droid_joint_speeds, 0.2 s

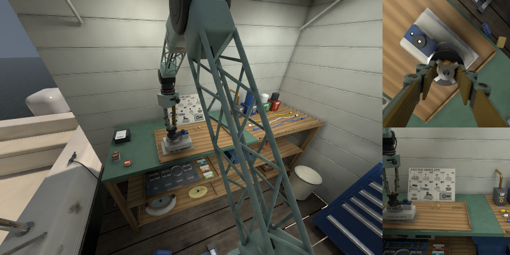R joints -4 36 89 0 54 -29, 859 59 222, 0 0 -100, -55 84 0, 45. Torso joints 153. Base. Camera 64 181 722, 79 -27 -55, -33 -94 0

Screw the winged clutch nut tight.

[0.00, 0.00, 0.00, 0.00, 0.00, 1.53, 0.82, 0.000, 0.000, 0.000, 0.00]
